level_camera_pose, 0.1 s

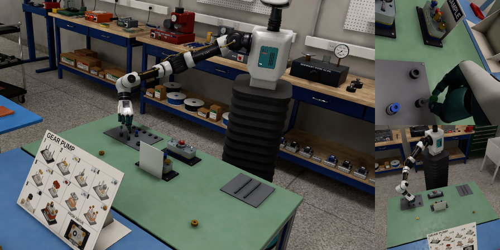R -230 823 1667, 0 100 0, 26 0 -97, 0, tips 15 35 124, 16 58 125, 7 44 68, -10 40 60, -21 40 55. Base. Camera 905, 4 43 90, 100 -9 0
R442706667500600500526500403000t500500500i500500500m500500500r500500500l500500500 B500500500

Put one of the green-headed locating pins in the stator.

R443703667500600500526500403000t501511496i502489496m500500498r500500498l500499499
